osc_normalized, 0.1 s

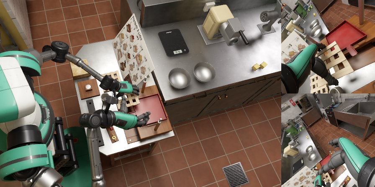R 451 -114 535, 55 62 -56, 65 -74 -18, 96, tips 15 -12 123, 21 106 124, 4 106 125, -13 107 122, -28 104 102. L 486 98 151, -1 -3 -100, -100 -1 1, 96, tips 16 23 117, 21 -118 117, 4 -117 119, -12 -118 115, -28 -107 100. Base. Camera 287 -432 1424, 20 37 -90, 95 -30 9

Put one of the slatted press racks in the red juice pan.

[0.000, 0.000, 0.000, 0.000, 0.000, 0.000, -1.00, 0.000, 0.000, 0.000, 0.000, 0.000, 0.000, 0.000, 0.000, 0.000, 0.000, 0.000, 0.000, 0.000, 0.000, 0.000, 0.074, -0.111, 0.004, -0.010, 0.003, 0.001, -1.00, -0.009, 0.004, -0.005, 0.000, 0.000, 0.000, 0.000, 0.000, 0.000, 0.000, 0.000, 0.000, 0.000, 0.000, 0.000, 0.000, 0.000, 0.000]
